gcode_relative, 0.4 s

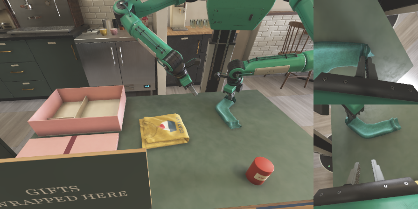R 440 -176 120, -17 55 -82, 96 29 -1, 30. L 326 48 36, -27 19 -94, -76 57 33, 5. Base. Camera 1126 -215 541, -77 -18 -61, -22 98 -2

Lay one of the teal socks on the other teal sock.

T1 G91 G1 X0.1 Y-0.3 Z-0.1
T2 G91 G1 X8.7 Y-6.8 Z-1.2 A6.8 B9.0 C0.6 S5.4
